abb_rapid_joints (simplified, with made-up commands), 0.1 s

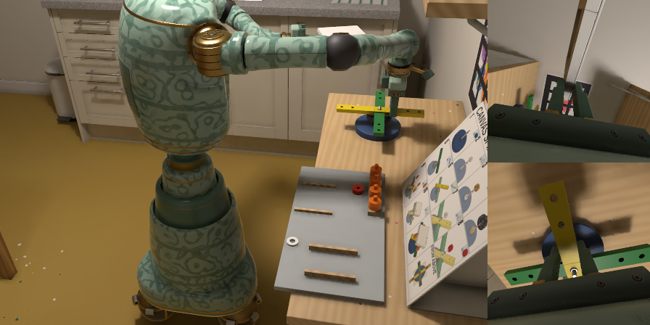R joints 103 32 -111 65 -104 89 -144, 605 -268 74, 0 0 -100, -52 -85 0, 29. L joints 68 42 -90 125 -9 -75 -155, 539 73 175, 94 -35 -3, 3 0 100, 15. Torso joints 312. Base. Camera -225 -1453 870, 23 79 -57, 95 -31 -5
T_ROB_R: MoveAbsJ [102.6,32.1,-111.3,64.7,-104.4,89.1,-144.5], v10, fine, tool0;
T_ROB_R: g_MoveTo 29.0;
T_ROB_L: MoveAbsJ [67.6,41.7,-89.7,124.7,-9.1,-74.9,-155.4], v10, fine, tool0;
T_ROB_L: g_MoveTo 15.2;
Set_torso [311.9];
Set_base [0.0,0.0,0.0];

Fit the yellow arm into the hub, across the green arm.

T_ROB_R: MoveAbsJ [102.5,32.2,-111.2,65.0,-104.5,88.9,-144.2], v20, fine, tool0;
T_ROB_R: g_MoveTo 18.5;
T_ROB_L: MoveAbsJ [67.6,41.7,-89.8,124.7,-9.2,-74.9,-155.4], v10, fine, tool0;
T_ROB_L: g_MoveTo 7.4;
Set_base [0.0,0.1,0.0];
